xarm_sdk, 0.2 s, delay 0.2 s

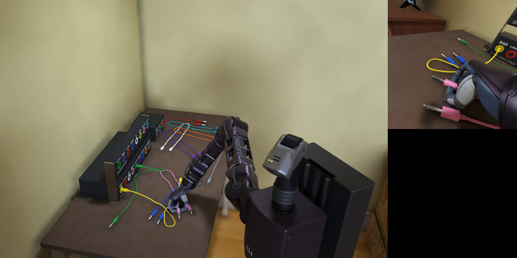R 148 -496 -2, 14 42 -90, 95 -31 0, 3, tips 15 27 90, 16 48 91, 6 36 60, -9 33 54, -18 33 48. Base. Camera 624 595 1054, -39 -78 -48, -90 44 1
arm.set_servo_cartesian([148.3, -495.9, -2.4, 179.9, -26.3, 72.0])
arm.set_gripper_position(34)
arm.move_thumb(14.9, 26.5, 89.6)
arm.move_index(16.2, 48.4, 90.7)
arm.move_middle(5.6, 36.4, 59.9)
arm.move_ring(-8.5, 33.4, 53.9)
arm.move_little(-17.7, 32.7, 48.2)
base.move(0.0, 0.0, 0.0)

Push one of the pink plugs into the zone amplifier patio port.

arm.set_servo_cartesian([148.4, -495.8, 19.4, 179.9, -26.3, 72.1])
arm.set_gripper_position(0)
arm.move_thumb(15.4, 29.7, 88.9)
arm.move_index(16.3, 44.0, 89.4)
arm.move_middle(5.6, 36.4, 56.6)
arm.move_ring(-8.4, 33.4, 50.5)
arm.move_little(-17.2, 32.8, 45.8)
base.move(-0.1, -0.1, 0.0)
